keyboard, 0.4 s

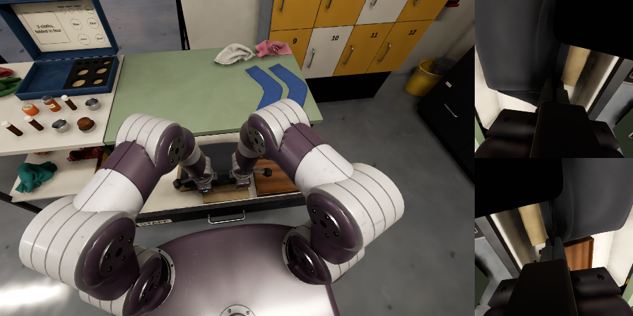R 12 761 372, -2 98 22, -13 -22 97, 5. L -117 762 356, -3 97 22, 14 23 -96, 10. Base. Head -8 58. Camera 864, 0 85 53, 100 0 0

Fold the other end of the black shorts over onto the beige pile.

R> d2 f12 s11 i1 x1 L> d1 f13 s11 i1 x4
